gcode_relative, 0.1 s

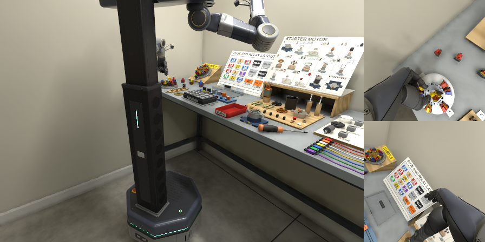R 462 -372 1237, 0 0 -100, 100 0 0, 96, tips 15 -12 123, 21 106 124, 4 106 125, -13 107 122, -28 104 102. L 490 266 961, -14 -47 -87, -50 -73 47, 7, tips 15 -31 124, 16 -63 125, 6 -43 75, -10 -40 66, -21 -39 59. Base. Camera -862 -655 1267, 79 46 -40, 50 -87 -1

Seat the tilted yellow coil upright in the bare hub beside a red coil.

T2 G91 G1 X-0.4 Y-2.2 Z-3.2 A0.2 B0.0 C0.0 S7.0
